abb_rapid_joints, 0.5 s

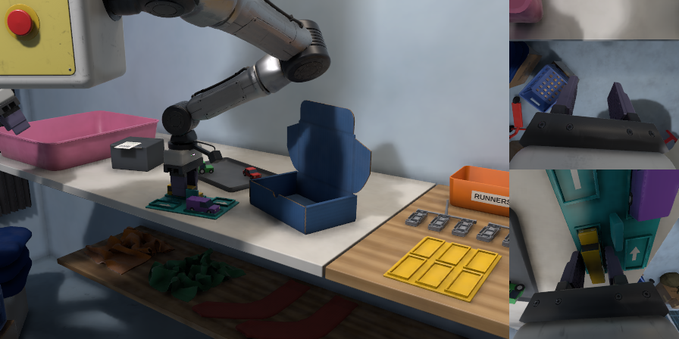R joints 66 40 -110 108 59 -64 11, 397 -176 28, 0 0 -100, -93 37 0, 35. L joints 52 65 -76 131 55 -62 23, 403 227 183, 30 -30 -91, -71 -71 0, 50. Torso joints 412. Base. Camera -795 -414 431, 96 5 -28, 5 -100 -1
T_ROB_R: MoveAbsJ [66.3,39.9,-110.3,108.3,58.7,-64.2,11.0], vmax, fine, tool0;
T_ROB_R: g_MoveTo 35.0;
T_ROB_L: MoveAbsJ [51.8,64.9,-75.6,131.4,54.9,-61.7,23.3], vmax, fine, tool0;
T_ROB_L: g_MoveTo 50.5;
Set_torso [412.0];
Set_base [0.0,0.0,0.0];

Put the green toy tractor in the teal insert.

T_ROB_R: MoveAbsJ [72.0,41.3,-108.7,111.0,64.6,-67.5,5.0], vmax, fine, tool0;
T_ROB_R: g_MoveTo 53.0;
T_ROB_L: MoveAbsJ [51.9,65.0,-75.5,131.3,55.0,-61.7,23.2], vmax, fine, tool0;
Set_base [0.1,0.1,0.0];
